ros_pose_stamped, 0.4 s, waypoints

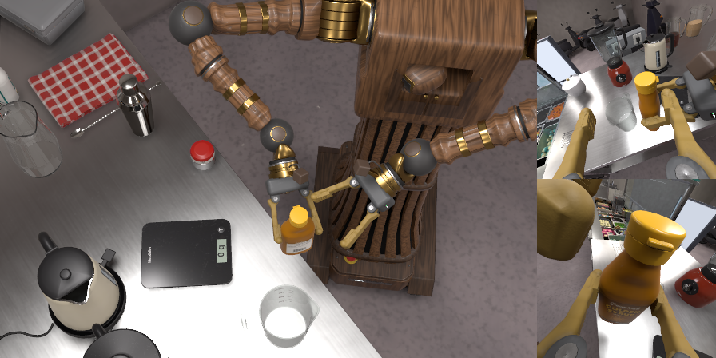R 510 -269 253, 86 32 -41, 35 -94 0, 71. L 510 -204 343, 54 -73 -42, -81 -58 -5, 100. Camera 1053 -263 1642, -43 -5 -90, -12 99 0
right_pose: {position: {x: 0.5099, y: -0.2689, z: 0.2526}, orientation: {x: -0.826, y: -0.148, z: -0.535, w: 0.097}}
right_gripper: {position: 0.0708}
left_pose: {position: {x: 0.5100, y: -0.2035, z: 0.3428}, orientation: {x: 0.744, y: -0.399, z: 0.486, w: 0.228}}
left_gripper: {position: 0.1000}

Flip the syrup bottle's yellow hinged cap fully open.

right_pose: {position: {x: 0.5095, y: -0.2688, z: 0.2533}, orientation: {x: -0.826, y: -0.148, z: -0.536, w: 0.097}}
right_gripper: {position: 0.0579}
left_pose: {position: {x: 0.5239, y: -0.2344, z: 0.3252}, orientation: {x: 0.747, y: -0.393, z: 0.487, w: 0.224}}
